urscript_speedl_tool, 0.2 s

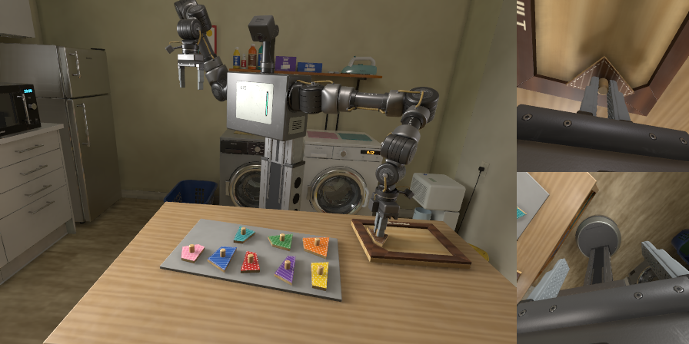R -270 70 1263, 0 100 0, -75 0 66, 110. L 426 490 880, 0 100 0, 0 0 -100, 14. Base. Camera 543, 1 32 95, 100 -5 0

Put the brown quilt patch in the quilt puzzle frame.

speedl(in_tool([0.000, 0.000, 0.000, 0.00, 0.00, 0.00]), a=5) # right
rq_move(0) # right
speedl(in_tool([-0.009, 0.000, 0.024, 0.00, 0.00, 0.00]), a=5) # left
rq_move(255) # left
set_base([0.000, 0.000, 0.00])
